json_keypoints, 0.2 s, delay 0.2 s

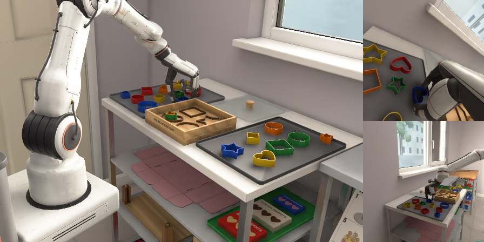R 694 74 882, 2 -1 -100, 74 -68 2, 31, tips 21 30 177, 22 103 178, 9 62 105, -14 57 93, -30 56 84. Base. Camera -435 -804 1391, 72 57 -39, 63 -78 3
{"arm": {"points": [691.7, 74.9, 1001.8, 674.8, 91.3, 881.4, 712.7, 56.5, 882.3], "thumb": [21.1, 29.9, 176.6], "index": [21.6, 103.4, 178.4], "middle": [8.7, 61.9, 104.9], "ring": [-13.8, 57.1, 93.3], "little": [-30.3, 55.9, 84.2]}, "base": [0.0, 0.0, 0.000]}

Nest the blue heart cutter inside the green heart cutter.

{"arm": {"points": [691.3, 73.9, 1006.2, 680.6, 84.7, 885.9, 706.4, 61.1, 886.6], "thumb": [21.8, 36.1, 175.4], "index": [22.6, 95.2, 177.4], "middle": [8.8, 62.0, 96.8], "ring": [-13.7, 57.4, 86.3], "little": [-29.0, 57.2, 77.7]}, "base": [-0.1, 0.1, 0.000]}
